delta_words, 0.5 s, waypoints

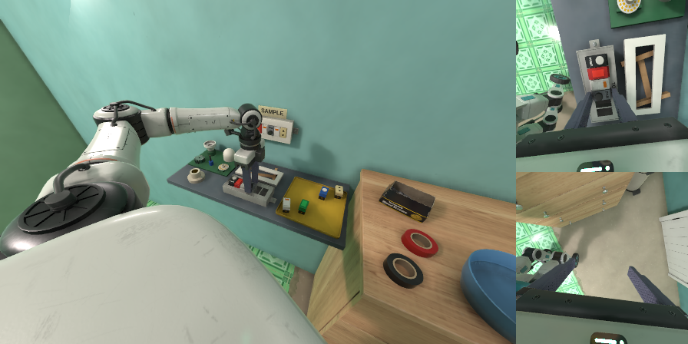R 503 278 -363, 0 100 0, 60 0 -80, 128. L -24 435 481, 0 100 0, 42 0 91, 48. Base. Head 53 38. Camera 1342, 0 62 79, 100 0 0

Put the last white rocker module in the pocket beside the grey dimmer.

R right 0 L up 15 open 2 B500500500 E500500
